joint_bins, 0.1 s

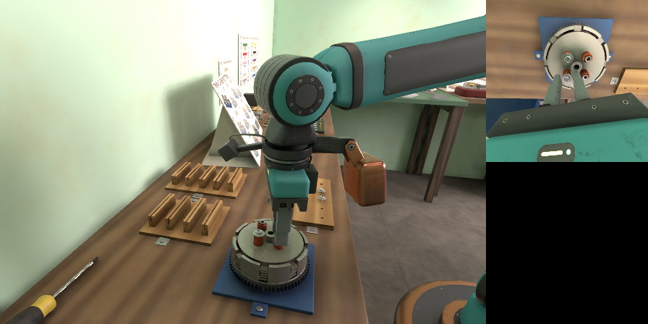R joints -34 6 94 0 80 -168, 608 368 90, 0 0 -100, 37 -93 0, 22. Camera 532 744 371, 32 -86 -39, -93 -36 1

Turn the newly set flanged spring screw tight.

128 128 128 128 128 148 1
